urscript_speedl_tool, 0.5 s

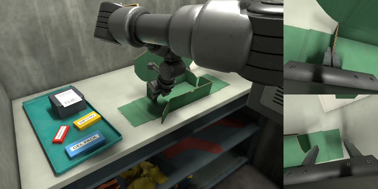R 341 406 951, -14 97 21, 84 0 54, 76. L 37 489 751, -29 84 45, 84 0 54, 2. Base. Camera 523, -2 54 84, 100 4 0

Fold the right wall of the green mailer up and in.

speedl(in_tool([-0.017, 0.177, 0.084, 0.01, -0.33, -0.02]), a=5) # right
rq_move(78) # right
speedl(in_tool([0.000, 0.000, 0.000, -0.01, 0.01, 0.00]), a=5) # left
rq_move(255) # left
set_base([0.000, 0.000, 0.000])
